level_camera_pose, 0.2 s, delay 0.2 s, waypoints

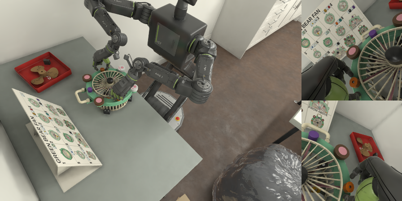R -187 828 837, 0 100 2, -99 1 -13, 25, tips 13 18 124, 15 72 125, 6 45 68, -10 42 60, -22 39 55. L -65 828 642, 0 100 0, 82 0 57, 23, tips 15 -22 124, 16 -76 125, 6 -43 69, -10 -40 60, -21 -39 55. Base. Camera 962, 9 79 60, 99 -12 0
R453707459500600502401501487025t500500500i500500500m500500500r500500500l500500500 L484707411500600500582500557023t500500500i500500500m500500500r500500500l500500500 B500500500

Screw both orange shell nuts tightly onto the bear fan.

R451697462500600501401500486023t502502500i500501500m500499505r500500503l500500503 L486697408500600500582500557023t500502500i500503500m500500505r500500503l500500502
